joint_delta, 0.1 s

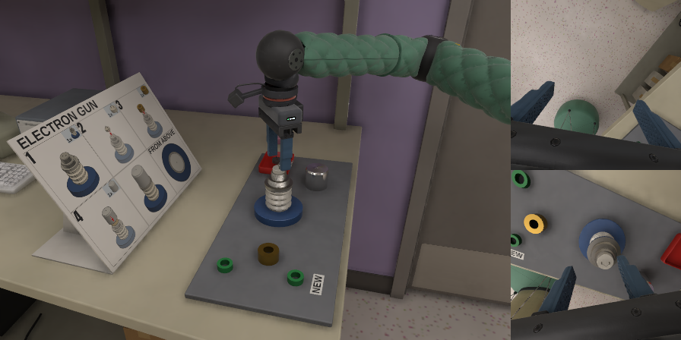R joints -30 88 41 126 95 -100 21, 529 -537 163, 0 0 -100, 24 -97 0, 58. L joints 90 13 -62 70 80 -116 55, 902 -25 314, 0 0 -100, 0 -100 0, 110. Torso joints 498. Camera 647 201 557, -8 -87 -49, -99 10 -2

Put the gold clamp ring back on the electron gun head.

R495570482513535557369506
